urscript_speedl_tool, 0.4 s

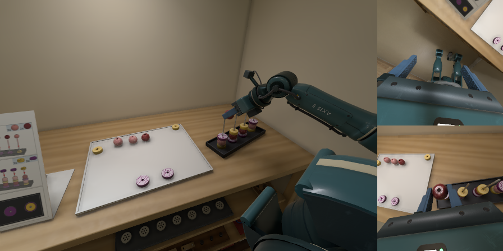R 156 270 535, -46 70 54, 76 0 65, 35. L -363 124 53, 0 100 0, 75 0 66, 110. Base. Head -41 31. Camera 448, 0 51 86, 100 0 0

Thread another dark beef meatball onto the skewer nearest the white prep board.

speedl(in_tool([0.004, 0.003, 0.041, 0.00, -0.01, 0.00]), a=5) # right
rq_move(185) # right
speedl(in_tool([0.000, 0.000, 0.000, 0.00, 0.00, 0.00]), a=5) # left
rq_move(0) # left
set_base([0.000, 0.000, 0.000])
set_head([0.00, 0.00])
